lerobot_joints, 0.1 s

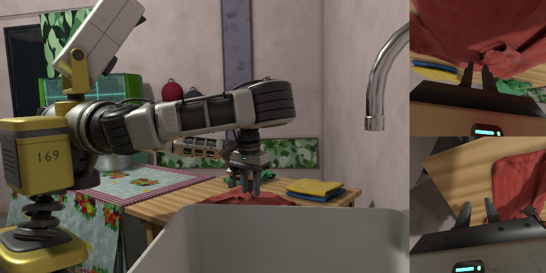R joints 106 58 -112 112 -88 72 -128, 433 -237 119, 11 7 -99, -2 100 7, 31. L joints 73 -17 -85 30 41 -59 60, 647 -78 43, 60 2 -80, -2 100 0, 20. Torso joints 306. Base. Camera -309 -838 400, 68 72 -12, 72 -69 -5
{"right_j1.pos": 105.8, "right_j2.pos": 57.7, "right_j3.pos": -112.0, "right_j4.pos": 111.9, "right_j5.pos": -87.8, "right_j6.pos": 71.8, "right_j7.pos": -128.4, "right_grip.pos": 29, "left_j1.pos": 73.2, "left_j2.pos": -17.0, "left_j3.pos": -85.0, "left_j4.pos": 30.1, "left_j5.pos": 41.3, "left_j6.pos": -59.3, "left_j7.pos": 60.4, "left_grip.pos": 18, "t1.pos": 305.5, "forward.pos": 0.0, "left.pos": 0.0, "turn_left.pos": 0.0}

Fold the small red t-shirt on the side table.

{"right_j1.pos": 106.0, "right_j2.pos": 56.9, "right_j3.pos": -112.3, "right_j4.pos": 108.7, "right_j5.pos": -89.7, "right_j6.pos": 73.1, "right_j7.pos": -130.0, "right_grip.pos": 29, "left_j1.pos": 75.2, "left_j2.pos": -14.4, "left_j3.pos": -83.0, "left_j4.pos": 36.0, "left_j5.pos": 43.1, "left_j6.pos": -64.7, "left_j7.pos": 59.9, "left_grip.pos": 21, "t1.pos": 305.5, "forward.pos": 0.3, "left.pos": 0.0, "turn_left.pos": 0.0}
